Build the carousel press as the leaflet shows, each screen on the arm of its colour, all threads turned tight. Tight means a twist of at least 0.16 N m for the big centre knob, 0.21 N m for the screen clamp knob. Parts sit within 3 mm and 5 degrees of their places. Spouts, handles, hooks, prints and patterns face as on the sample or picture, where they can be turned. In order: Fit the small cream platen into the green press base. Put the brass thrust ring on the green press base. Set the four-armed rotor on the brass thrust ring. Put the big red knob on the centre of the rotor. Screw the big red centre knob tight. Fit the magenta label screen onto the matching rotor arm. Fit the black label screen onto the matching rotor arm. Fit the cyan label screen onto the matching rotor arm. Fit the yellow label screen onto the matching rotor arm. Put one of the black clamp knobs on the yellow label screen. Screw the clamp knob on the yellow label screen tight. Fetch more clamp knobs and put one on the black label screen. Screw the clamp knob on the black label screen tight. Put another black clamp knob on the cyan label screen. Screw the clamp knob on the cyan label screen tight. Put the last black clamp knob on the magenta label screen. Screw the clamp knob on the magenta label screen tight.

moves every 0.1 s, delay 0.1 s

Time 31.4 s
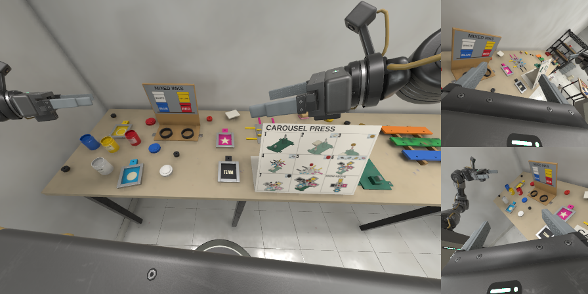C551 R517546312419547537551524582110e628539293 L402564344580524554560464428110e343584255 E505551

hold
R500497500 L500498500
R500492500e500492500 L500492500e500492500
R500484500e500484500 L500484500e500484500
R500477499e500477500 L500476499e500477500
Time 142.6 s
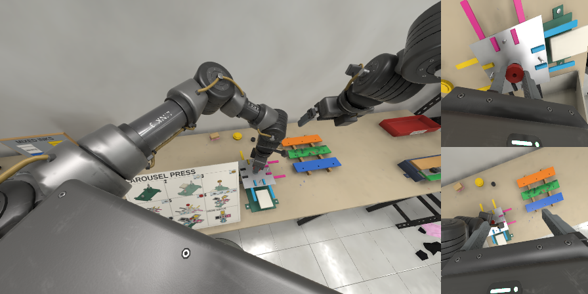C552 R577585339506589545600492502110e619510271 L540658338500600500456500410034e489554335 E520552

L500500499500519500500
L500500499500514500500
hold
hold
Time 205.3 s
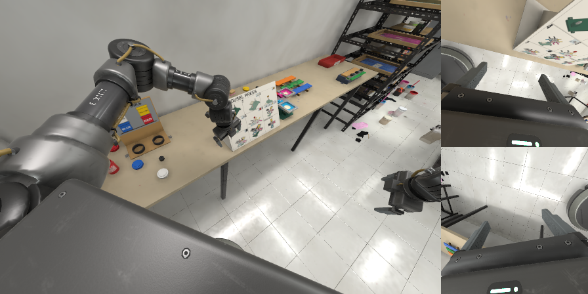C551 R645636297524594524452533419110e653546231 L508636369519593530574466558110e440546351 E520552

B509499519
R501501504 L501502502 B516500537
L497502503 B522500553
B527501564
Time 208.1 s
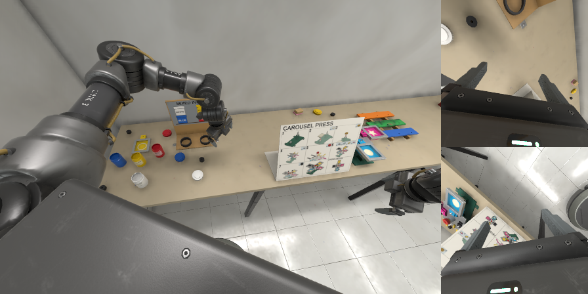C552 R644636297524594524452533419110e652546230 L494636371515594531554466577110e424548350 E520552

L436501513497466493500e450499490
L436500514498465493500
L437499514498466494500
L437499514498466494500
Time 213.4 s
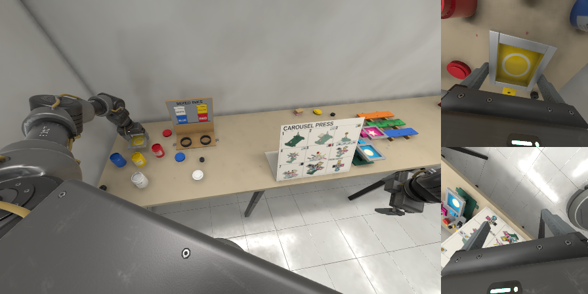C552 R645636296524594524452533419110e652546229 L372671396497598517401500483099e381571330 E520552

L506483499502506502500
L512469498503510503500e481475489
L517457497504514504500e478470486
L521446497505518506500e478468485
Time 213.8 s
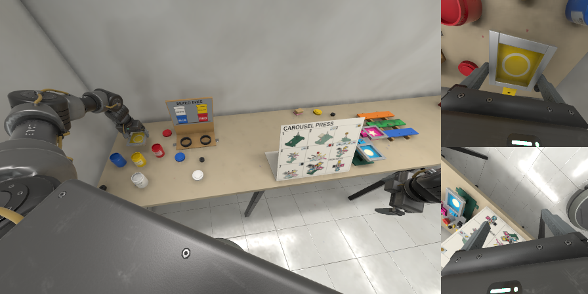C552 R645636296524594524452533419110e652546229 L376662395496598521400497494099e376566328 E520552

L523441497506520507500e479471482
L524439497506520508500e483476485
L524438497505520509500e489476487
L524439497505520509500
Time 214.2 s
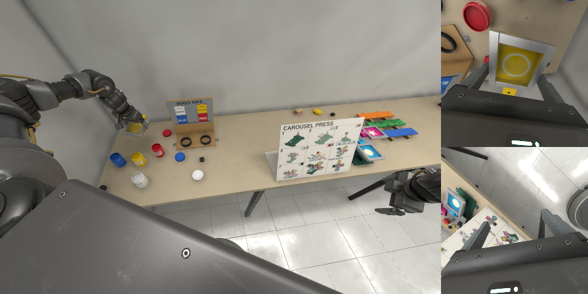C552 R645636297524594524452533419110e652546230 L386635394492595532404484523099e367552320 E520552

L524438498505520509500
L524439497504520510500
L525441497504520511500e504476501
L528449497503522511500e507471503
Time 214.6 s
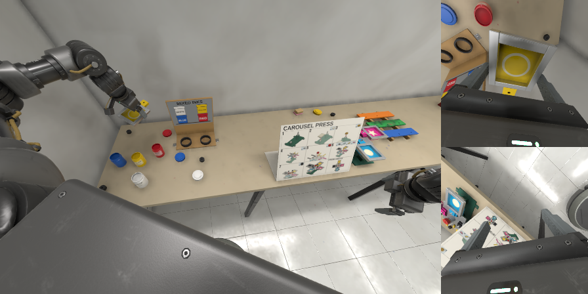C552 R645636296524594524452533419110e652546229 L396611393490591541418469548099e366543318 E520552

L530459496502524511500e510468504
L534474495500526512500e512471506
L537486494499529512500e514480509
L539495493498530512500e516481510
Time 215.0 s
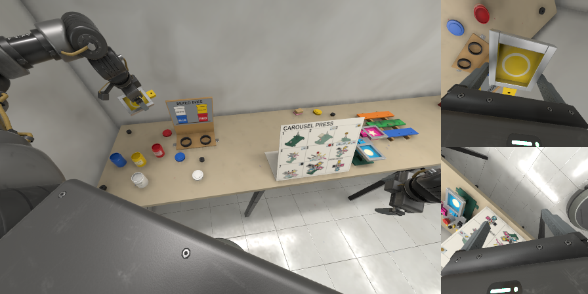C552 R645636297524594524452533419110e652546230 L407599391490588546442458570099e369534320 E520552

L540499492497531512500e517483511
L540500492497532512500e518486512
L540500492498532512500e518489512
L541499492499532511500e519490512
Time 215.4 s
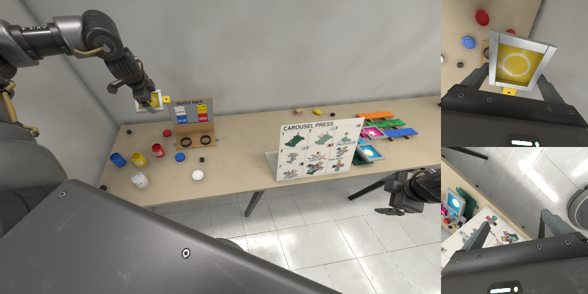C552 R645636296524594524452533419110e652546229 L424599388495589546486454588099e376528324 E520552

L541499492499532511500e520490512
L541500492499533512500e521490512
L541500492500533512500
L541500492500533512500
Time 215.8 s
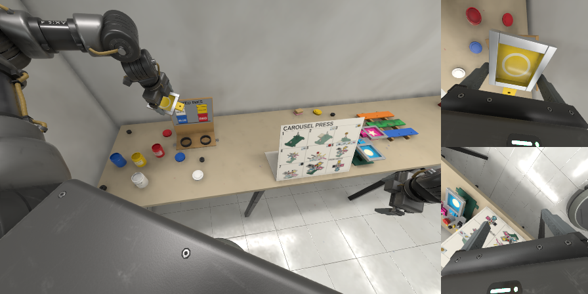C552 R645636296524594524452533419110e652546230 L440598385501589545534457584099e384523329 E520552

L541499492501532511500
L541499492501533511500
L539500492502532511500
L536500492502530511500
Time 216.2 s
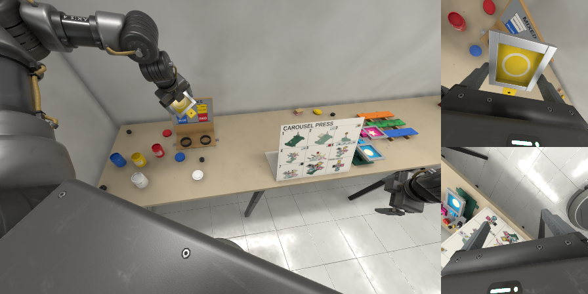C552 R645636296524594524452533419110e652546229 L457598382508589544574465558099e394520334 E520552

L532500493502526509500
L524499495501520507500
L516499497501513504500
L508499498501506502500
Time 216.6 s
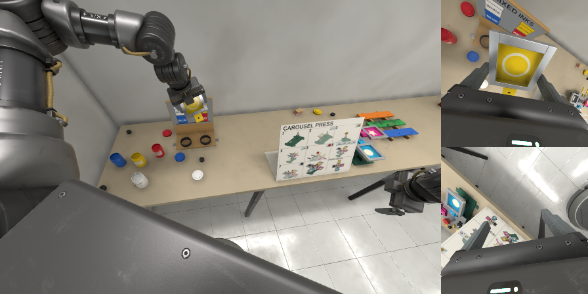C552 R644636296524594524452533419110e652546229 L469598379511590543593475528099e403519338 E520552

L502500499
hold
hold
hold
B499500497
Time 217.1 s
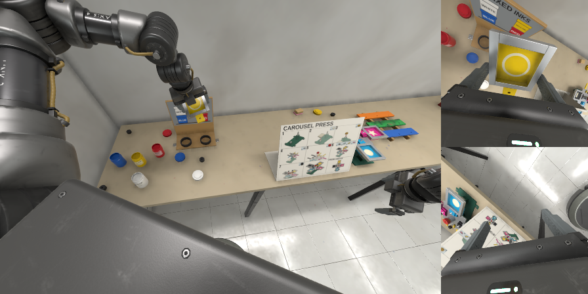C552 R645636296524594524452533419110e652546229 L470598379512589543594475525099e405518338 E520552

B497500489
B495500477
L501499499500501500500 B492500464
R502500497 B489500453
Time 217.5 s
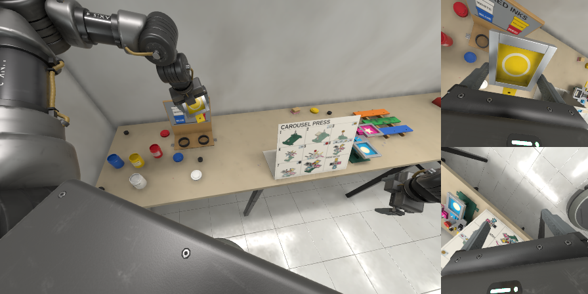C552 R645636296524594524452533418110e652546226 L470599379512589543593475525099e407518338 E520552

L502498498 B486501444
R501500497 L502498498 B484501435
B482501428
B481501423
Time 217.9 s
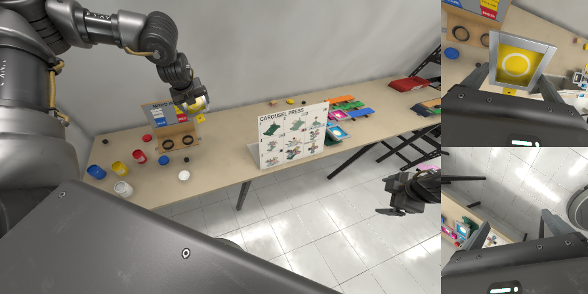C552 R645636296524594524452533419110e652546223 L471598379512589543594475525099e408518340 E520552

R499499499 B480502419
L500499499 B481502419
R500499499 B480502420
B481502423
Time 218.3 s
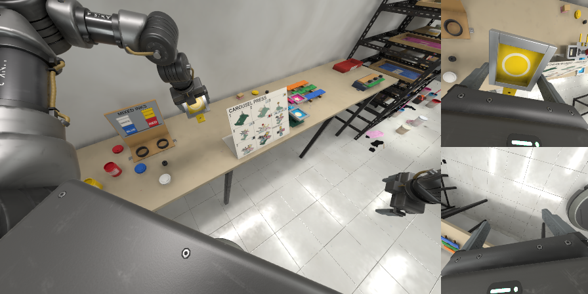C552 R645636296524594524452533419110e652546229 L471598379512589543594475525099e405518338 E520552

B482501428
B484501434
L498500500 B486501444
R499500502 B488501451
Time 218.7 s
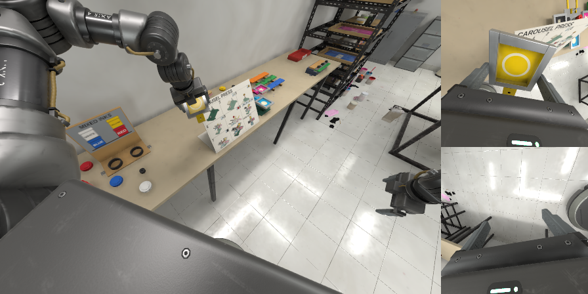C552 R645636296523594524452533419110e652546225 L471598379512589543594475525099e407518340 E520552

B491501463
R499500502 B494501476
L498500501 B497500488
R498500502 L497501501 B500500497
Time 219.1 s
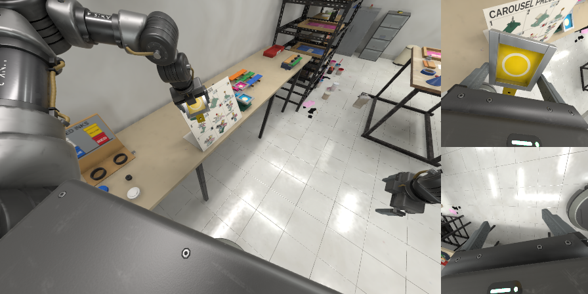C552 R645636296523594524452533419110e652546229 L470598379512589543594475525099e405518339 E520552

B506500500
B513500499
B519500498
B525500497
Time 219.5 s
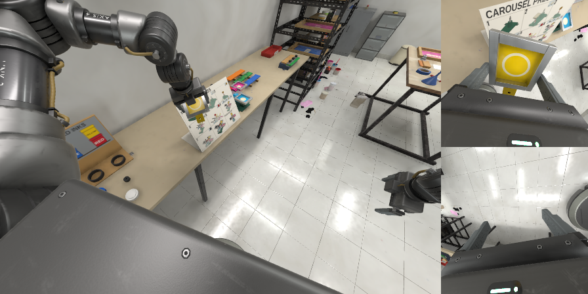C551 R645636297524594524452533419110e653546231 L470598379512589543594475525099e406519340 E520552

B531500495
B537500494
B542500494
B548500494
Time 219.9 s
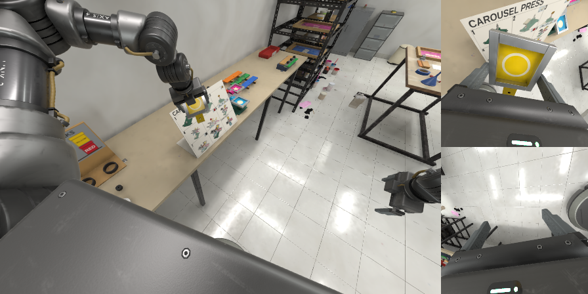C552 R645636297524594524452533419110e652546230 L470598379512589543594475525099e405519339 E520552

B552500494
B557500493
B561500493
B564500492
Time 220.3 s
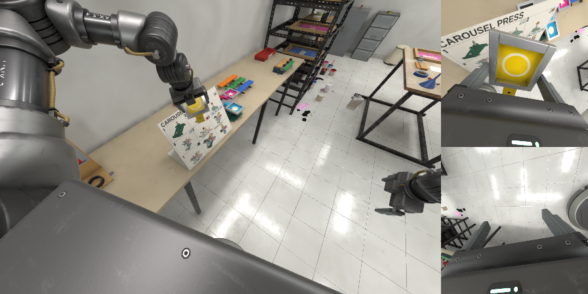C552 R645636297524594524452533419110e652546230 L470598379512589543594475525099e405519339 E520552

B568500492
L500500501 B570499491
B572499491
B575499492
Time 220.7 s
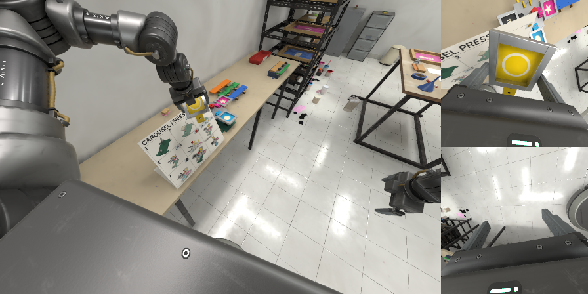C552 R645636296524594524452533419110e652546229 L470599379512589543594475525099e405519338 E520552

B575500493
R500500501 B576500492
B576499491
B576499490
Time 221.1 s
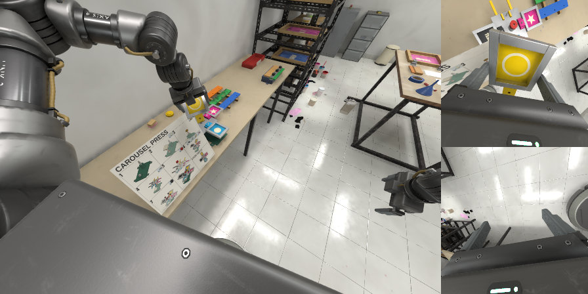C552 R645636297524594524452533419110e653546233 L470598379512589543594475525099e407519343 E520552

B573499492
B571500494
B569500493
B568499492
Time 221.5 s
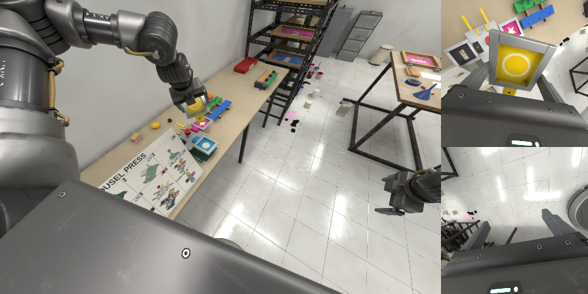C552 R644636296523594524452533418110e653546232 L470599379512589543594475525099e406518342 E520552

B564499491
B560500494
B557500496
B552500494
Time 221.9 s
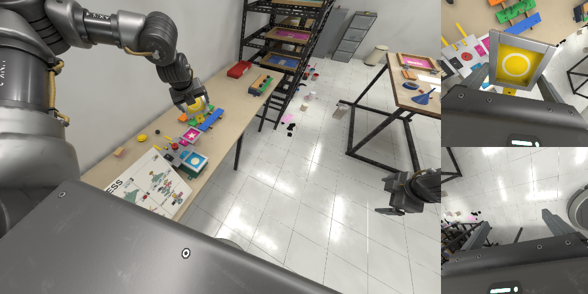C552 R644636296524594524452533418110e652546229 L470599379512589543594475525099e405518338 E520552

B547500493
B542500495
B536500495
B530500496
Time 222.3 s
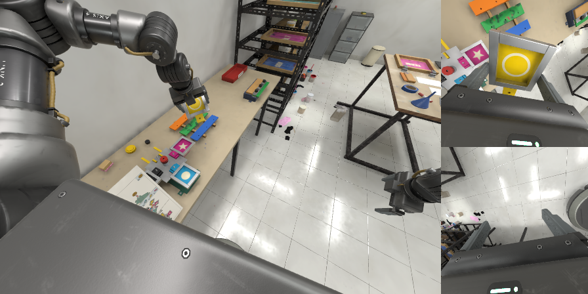C552 R645636296524594524452533418110e652546229 L470599379512589543594475525099e405518338 E520552

B525500497
B519500498
B513500498
hold
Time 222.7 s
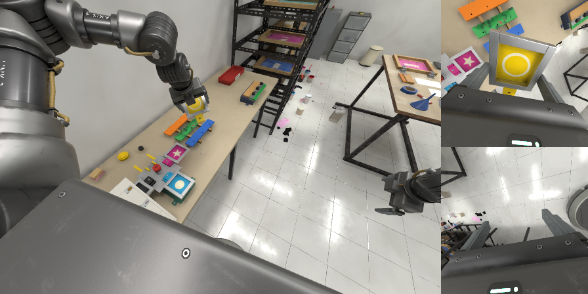C552 R644636296524594524452533418110e652546229 L470599379512589543594475525099e405518338 E520552

hold
hold
hold
hold
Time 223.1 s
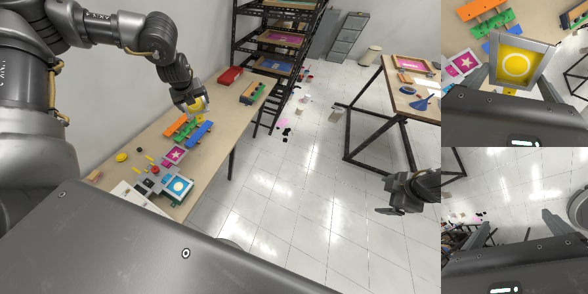C552 R645636297524594524452533419110e652546230 L470598379512589543594475525099e405519339 E520552

hold
hold
hold
hold
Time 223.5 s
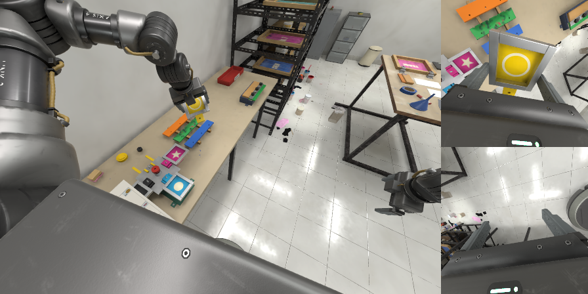C552 R645636296524594524452533419110e652546229 L470599379512589543594475525099e405518338 E520552

hold
hold
L492500500500498500500
L483500499500495500500
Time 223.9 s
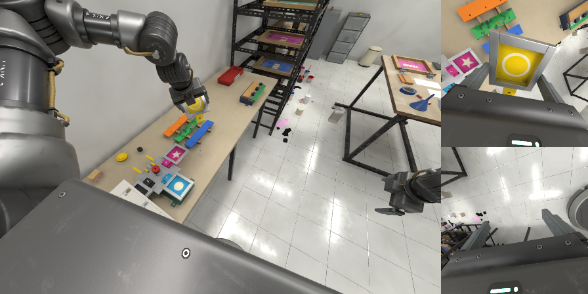C552 R645636297524594524452533419110e652546230 L470598379512589543594475525099e404519338 E520552

L468500498500490499500
L455499496499487499500
L445499493499485498500
L441499491500483499500e459507479
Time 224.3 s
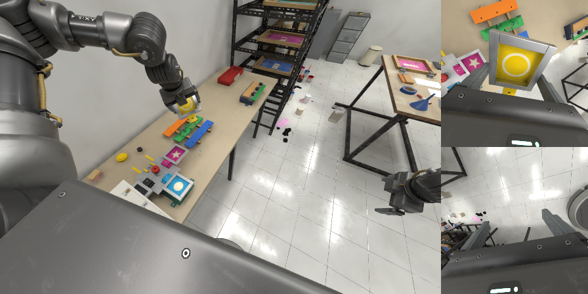C552 R644636297524594524452533419110e652546229 L458598378508589544590475536099e396520335 E520552

L441501487500483499500e461506476
L444500483499485500500e464506475
L447500479499486500500e464504472
L450501477499487500500e468506472
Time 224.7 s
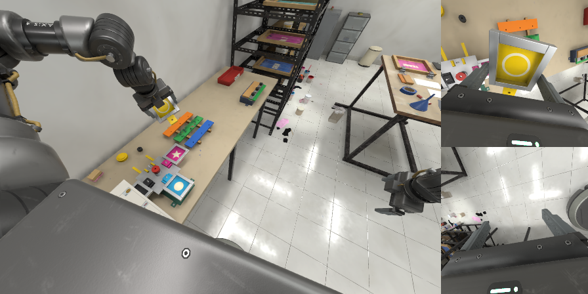C552 R645636297524594524452533419110e652546229 L432598372499590544578473557099e376524322 E520552

L455506478498488500500
L461512480496490499500
L471521485494492498500
L478529488492495496500
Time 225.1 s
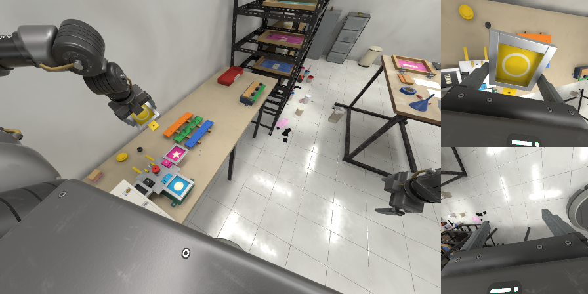C552 R645636297524594524452533419110e652546230 L415602364493591540567474569099e365531313 E520552

L484533491491497496500
L487535492491497495500
L487536492491497495500
L487535492492497495500
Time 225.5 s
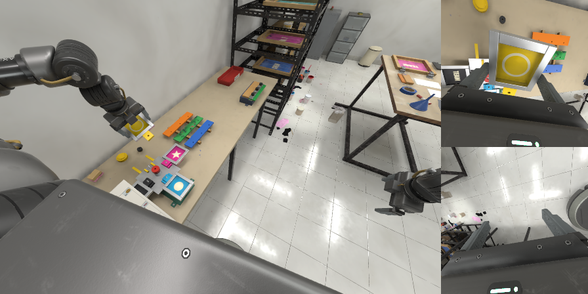C552 R645636297524594524452533419110e652546229 L408616360497596528562480576099e360540309 E520552

L487535492492498495500
L488535492491498495500
L487535492491497496500e496517497
L487535493491497496500e498516499
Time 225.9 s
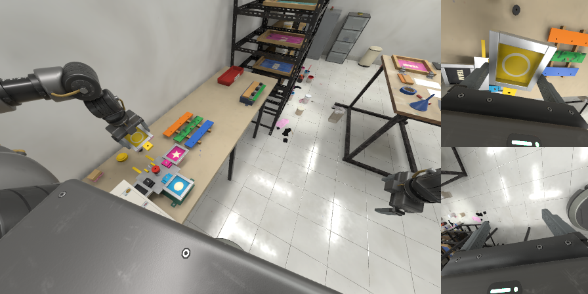C552 R645636297524594524452533419110e652546229 L404629357503598517559484579099e358545308 E520552

L487535492491497496500e498516500
L487534492491497496500e501513502
L487535492491497496500
L489533493491498496500
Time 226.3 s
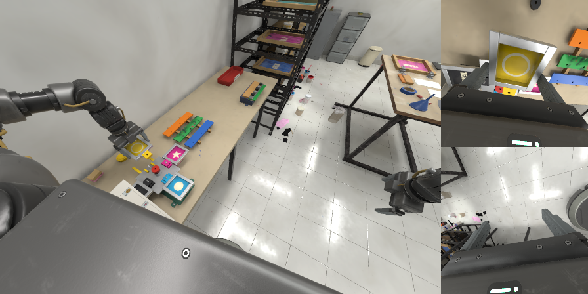C552 R645636297524594524452533419110e652546229 L398643354508600504554492584099e357552308 E520552

L490528494492498497500
L492522495494498497500
L495513497497499498500
L497507497498499499500
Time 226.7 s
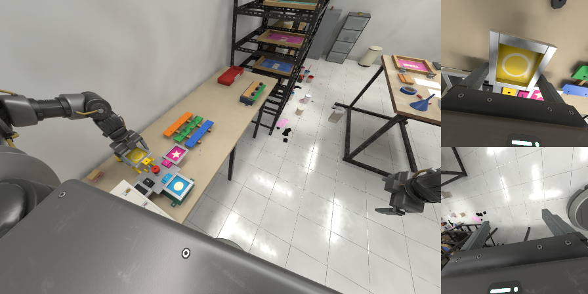C552 R645636296524594524452533419110e652546229 L394655352513599493552499586099e360554311 E520552

hold
hold
hold
hold
hold
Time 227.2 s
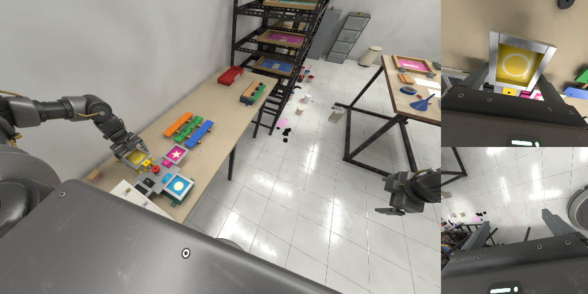C552 R645636297524594524452533419110e652546229 L393657351514599492551500586099e360555311 E520552

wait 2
L500501500
L500502500
L500504500500501499500
L500505500
L500506500
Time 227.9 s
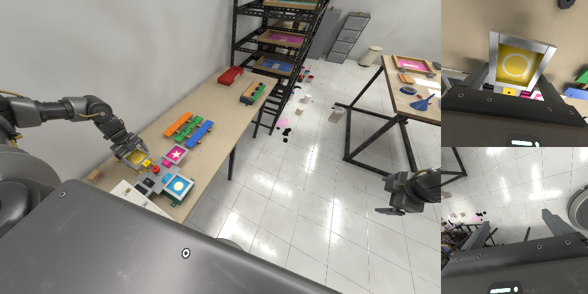C552 R645636297524594524452533419110e652546229 L393658351514599491551500586099e360555312 E520552

L500506500
L500504500
hold
L500500500
